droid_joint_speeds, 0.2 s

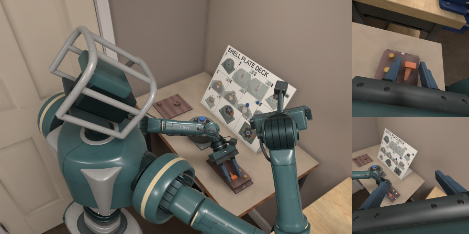R joints 32 81 35 123 -80 92 -5, 350 -359 505, 83 25 -49, 47 -80 38, 110. L joints 53 -11 -66 52 -91 61 -66, 424 -240 45, -25 -74 -62, -95 32 0, 41. Torso joints 447. Base. Camera -273 -513 1037, 57 46 -68, 63 -78 -1

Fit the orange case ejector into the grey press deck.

[0.00, 0.00, 0.00, 0.00, 0.00, 0.00, 0.00, 0.00, 0.00, 0.00, 0.00, -0.01, 0.00, 0.00, -0.01, 0.98, 0.000, 0.000, 0.000, 0.00]
